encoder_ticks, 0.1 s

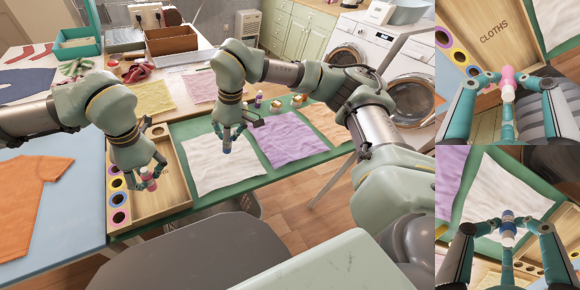R joints 83 43 -76 112 -135 126 114, 458 -197 135, 0 0 -100, -1 100 0, 25, tips 0 -20 146, 19 11 146, -17 10 146. L joints 91 23 -86 116 -126 115 -35, 407 53 135, 0 0 -100, 1 -100 0, 24, tips 0 21 146, 17 -10 146, -17 -9 146. Torso joints 323. Base. Head -21 48. Camera 100 -26 555, 62 -24 -75, -36 -93 0
2997,2533,1186,3327,507,3480,3348,25,0,-20,146,19,11,146,-17,10,146,3078,2305,1075,3367,613,3362,1654,24,0,21,146,17,-10,146,-17,-9,146,323,0,0,2048,1811,2598

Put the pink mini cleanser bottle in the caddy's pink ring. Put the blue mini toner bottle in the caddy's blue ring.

2997,2534,1187,3327,508,3479,3347,10,0,-10,142,8,3,140,-7,4,141,3079,2304,1074,3366,613,3362,1654,9,0,9,141,1,1,137,-2,1,138,323,-4,44,2049,1811,2598
